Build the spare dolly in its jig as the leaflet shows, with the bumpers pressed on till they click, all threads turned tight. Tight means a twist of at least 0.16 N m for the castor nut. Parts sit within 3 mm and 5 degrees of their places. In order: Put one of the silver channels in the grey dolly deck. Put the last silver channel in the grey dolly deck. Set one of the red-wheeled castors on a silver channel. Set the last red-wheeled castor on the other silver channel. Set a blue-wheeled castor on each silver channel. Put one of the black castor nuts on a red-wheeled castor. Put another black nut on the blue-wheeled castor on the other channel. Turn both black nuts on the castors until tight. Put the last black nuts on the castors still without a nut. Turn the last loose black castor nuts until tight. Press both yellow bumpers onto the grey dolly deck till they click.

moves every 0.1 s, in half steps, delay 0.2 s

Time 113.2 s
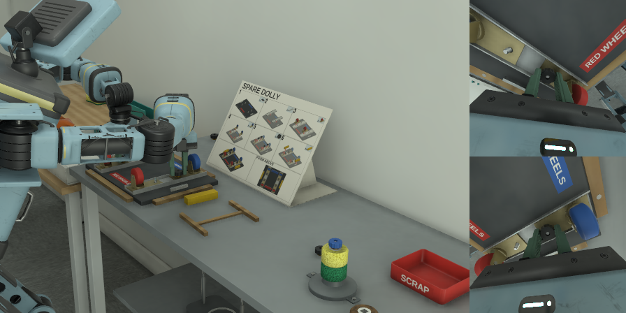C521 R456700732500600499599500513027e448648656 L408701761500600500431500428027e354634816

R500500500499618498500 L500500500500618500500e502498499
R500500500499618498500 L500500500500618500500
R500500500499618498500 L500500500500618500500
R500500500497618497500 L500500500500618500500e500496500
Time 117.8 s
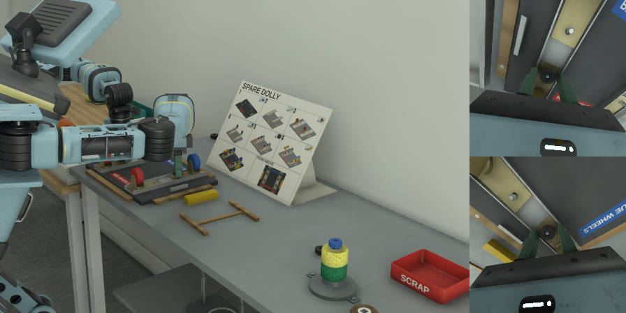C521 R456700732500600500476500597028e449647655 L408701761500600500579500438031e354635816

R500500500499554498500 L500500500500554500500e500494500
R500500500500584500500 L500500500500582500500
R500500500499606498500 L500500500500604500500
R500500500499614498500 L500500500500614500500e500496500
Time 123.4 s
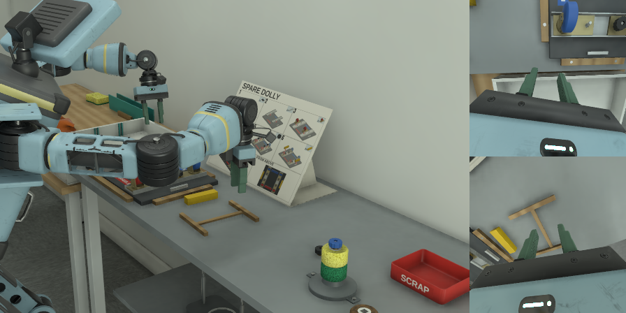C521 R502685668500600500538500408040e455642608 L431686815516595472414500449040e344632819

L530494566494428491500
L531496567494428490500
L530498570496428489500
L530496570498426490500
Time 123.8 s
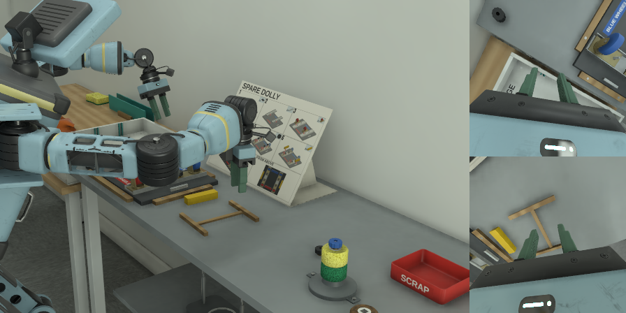C521 R502684668500600500538500408040e455642608 L437685829535592481453500411040e342632819

L527494569500426489500
L525496565502428489500e503488497
L521498560502428489500
L516496552504428488500
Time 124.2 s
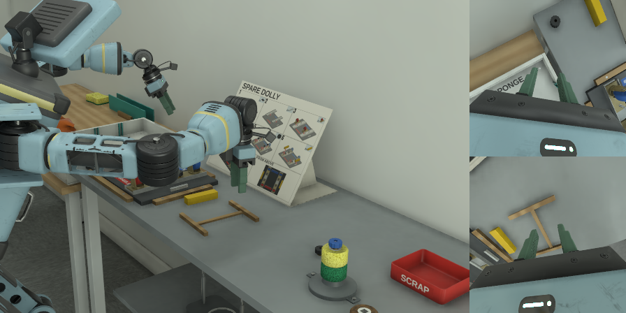C521 R502685668500600500538500408040e455642608 L443684844548588503507500400040e343631819

L510498543505432490500
L508496531503446492500
L504498522504460494500
L501500514503474497500
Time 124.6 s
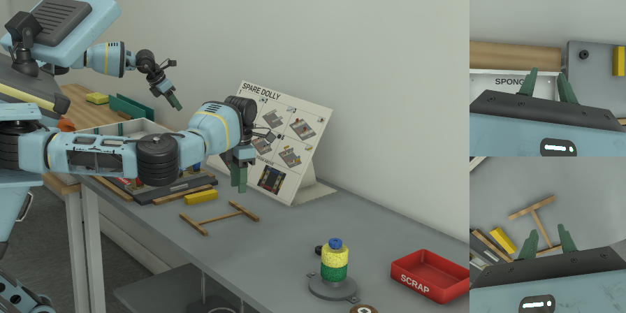C521 R502685668500600500538500408040e455642608 L447683855546583530554500416040e347629818

L500500506502488499500
L499500503500496500500
hold
hold
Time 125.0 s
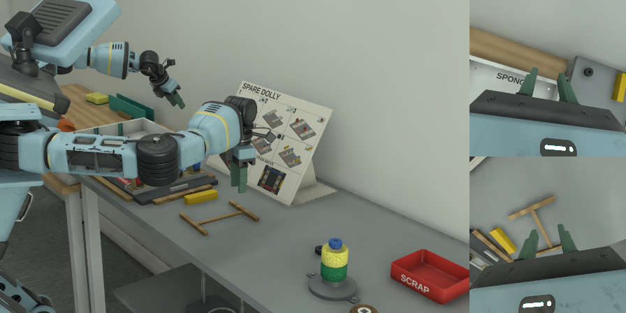C521 R502685668500600500538500408040e455642608 L447683857543582539567500426040e349629818

B501498500
B505493500
B510486500
B515479500
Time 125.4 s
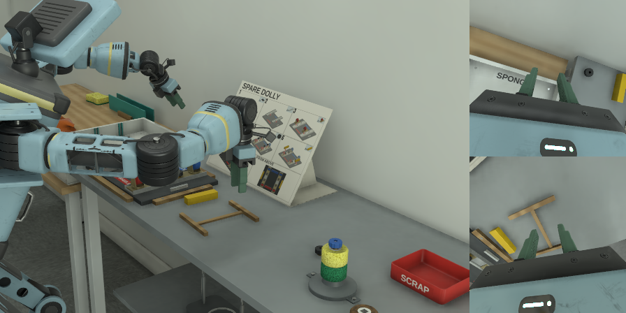C521 R503684667501600500538499408040e456642607 L448683857543582538567500426040e350629817

B519473500
B521469500
B522468500
B522468500
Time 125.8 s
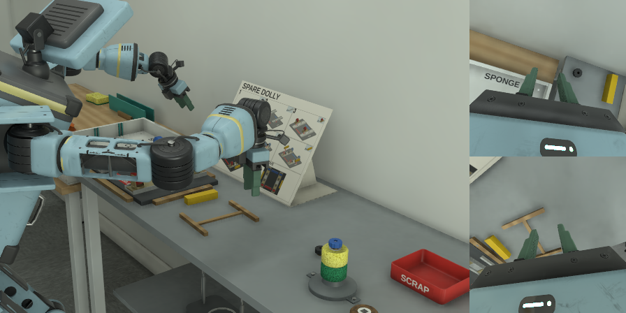C521 R514684660500600500538500408040e468642600 L460683849543582538567500426040e361629810

B522470500
B519473500
B515478500
B511484500
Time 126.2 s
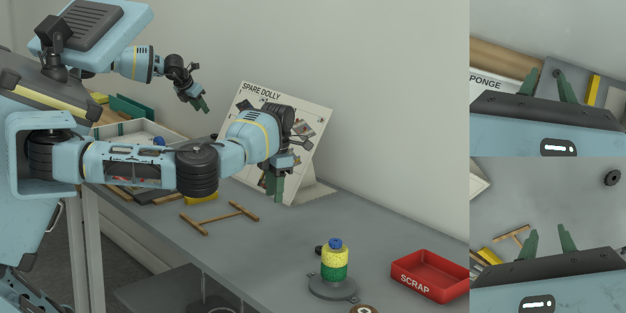C521 R528685650500600500538500407040e481642591 L474683840543582539567500426040e375629801

B506492501
hold
hold
hold
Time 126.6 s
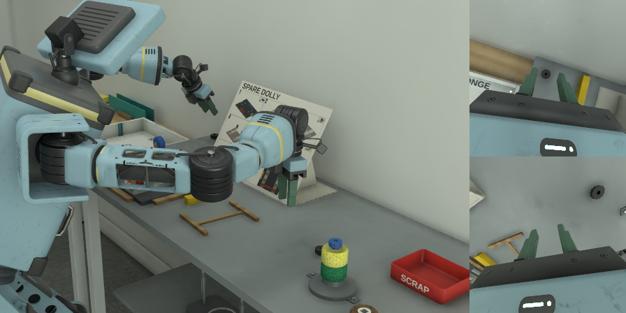C521 R533685648500600500538500408040e486642588 L478683837542582539567500426040e379629798

hold
hold
hold
hold
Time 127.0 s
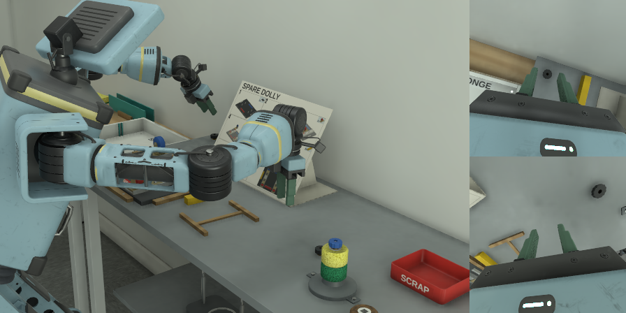C521 R533685648500600500538500408040e486642588 L477683838543582539567500426040e379629798

R506502489500500500508 L502508499500500500508
R518508474 L503518497
R532516451 L505528496
R545522433 L507532495
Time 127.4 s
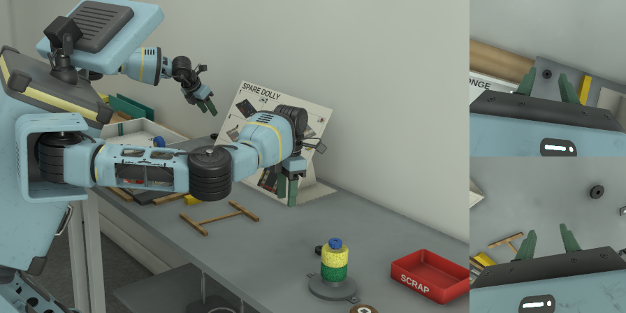C521 R534685645500600500538500408048e486643587 L477685837543582539567500426048e379630798

R553524421 L505530496
R552526419 L503520497
R545522429500500500500 L501512497
R536516445 L501506497
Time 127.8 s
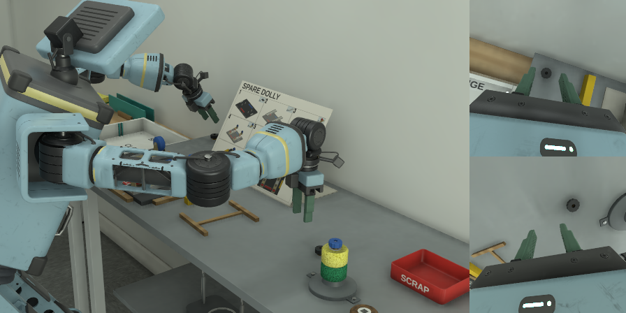C521 R545690629500600500538500408048e485644582 L479691837543582539567500426048e380632798

R527512459500500500500
R517508472
R509504486
R506502493
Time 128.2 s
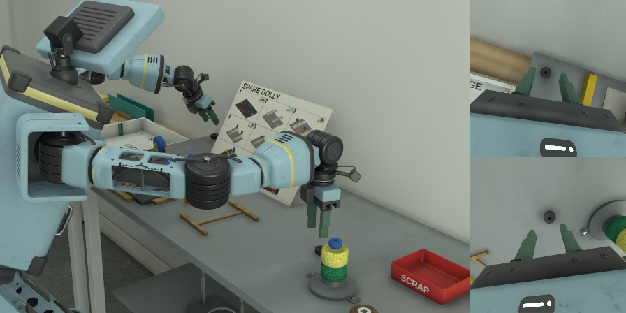C521 R551693620500600500538500408048e484644582 L479692836543582539567500426048e381632798

hold
hold
R500500500
hold
R500502500 L500502500
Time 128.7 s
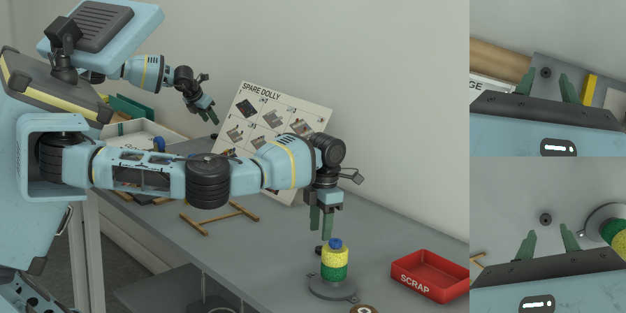C521 R552693619500600500538500408048e484644582 L479692836543582538567500426048e381632798

R502514506 L503512503
R504528509 L506524504
R504542509 L509536505
R502550506 L510544509
R499544503 L510546509
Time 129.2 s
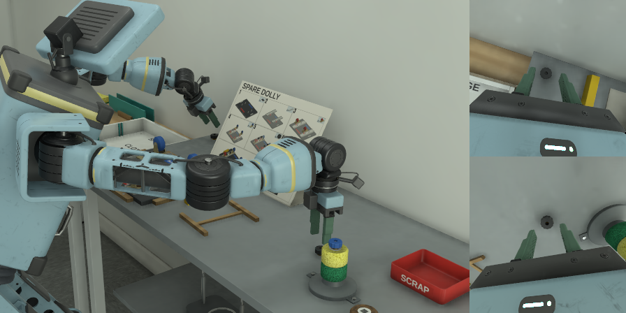C521 R553699620500600500538500408048e485647584 L480697837543582538567500426048e383634797

R500530500 L509540507
R500518500 L506530504
R500508500 L503520503
L501512504
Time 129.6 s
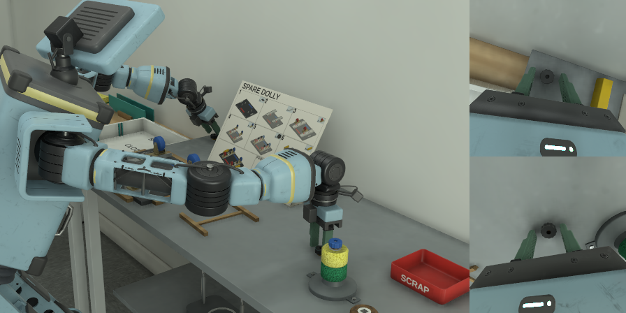C521 R553706620500600500538500408048e484650585 L482705838543582538567500426048e387639796

hold
L500502500
R500500500500500500460 L500502500500500500460
R500500500500500500460 L500500500500500500460
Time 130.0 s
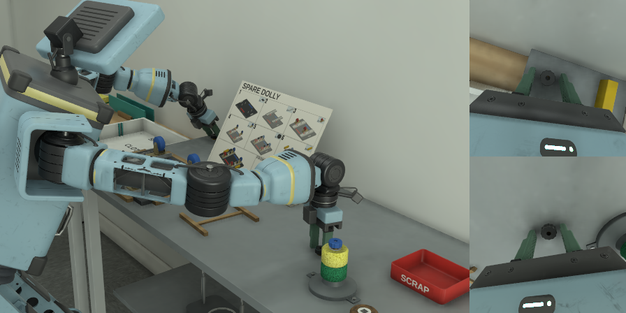C521 R553706620500600500538500408048e484650585 L482707839543582538567500426048e387640796

R500500500500500500460 L500500500500500500461
R500500500500500500468
hold
hold
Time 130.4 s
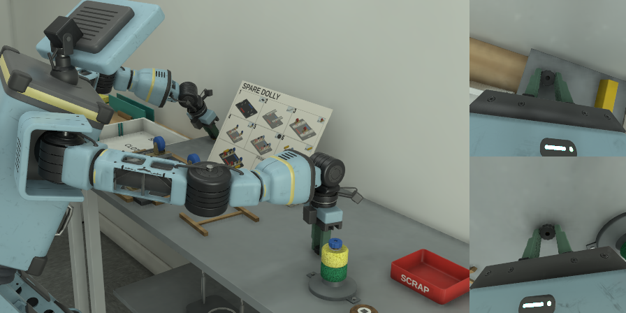C521 R553706620500600500538500408028e484650585 L482707839543582538567500426026e387640796

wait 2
R500490500 L500486500
R498478501 L497470497500502500500
R490462508 L482450481500510500500e466468513
R479452519 L463438461500518500500
R460458535500490500500 L441442437500534500500
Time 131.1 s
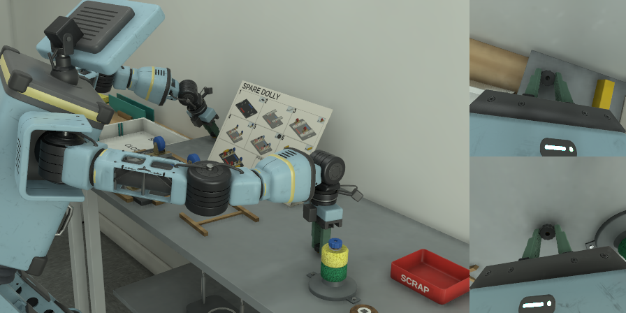C521 R552703621500600500538500408028e484648584 L481703838543582538566500425026e384636797

R442470550500478500500 L425454418500548500500
R435478560501458502500 L415462409498556501500
R433484560501438502500 L411466404498562501500
R433488560501426502500 L409470400498564501500
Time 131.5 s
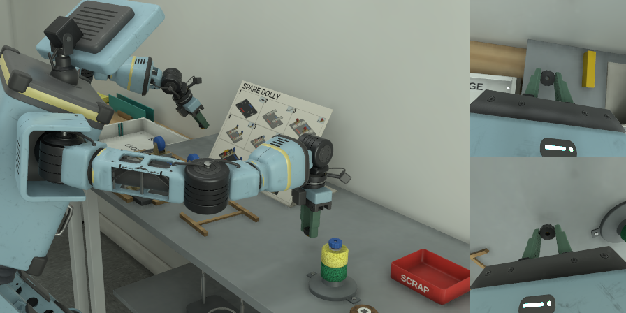C521 R542695630501600499549499413028e484647580 L468691824552582525543500410026e359633801

R432492561501424502500 L407474399500564500500
R432492563501422502500 L407476399500564500500
R432494561501422502500 L405480400498564501500
R432494561503422501500 L409484405498564501500
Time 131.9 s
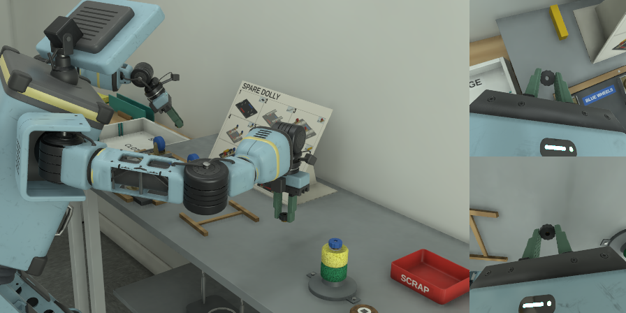C521 R528693643501600499588499452028e484647581 L448685803558582500498501400026e336638799

R432496561501422502500e506494526 L415492413498564501500e439524476
R432496563501422502500 L429504427498562501500
R432496563501422502500 L446514444497558499500
R432498563501422502500 L467524466498548501500
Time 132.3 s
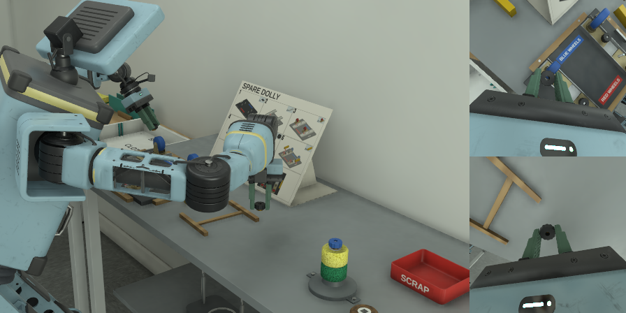C521 R512692656501600499600499510028e485646586 L428682783551582474453501412026e322643794

R432496563501422502500 L485526484500536500500
R432496561501422502500 L494520496500522500500
R432496561501422502500 L497512499500512500500
R432496561501422502500
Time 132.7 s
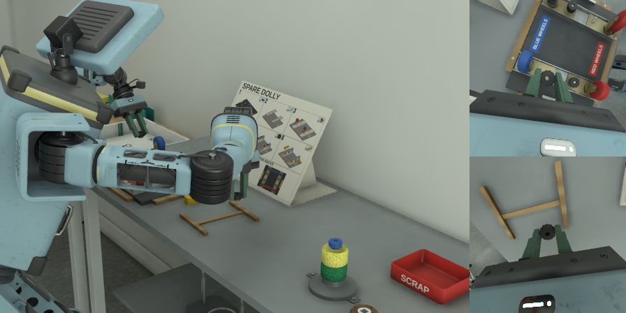C521 R497691670500600500577500564028e486646596 L422687777540582458428500431026e323642794

R432496561501422502500
R432496561503422501500 L500500500
R432494563503422501500
R432496563500422500500
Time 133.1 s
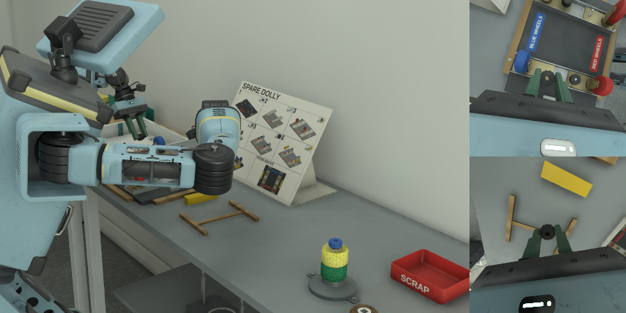C521 R482690684500600500528500596028e486646610 L422688777538582457425500434026e323642795

R430496562500422500500
R430496562501422502500
R432496561501422502500
R432496561501422502500
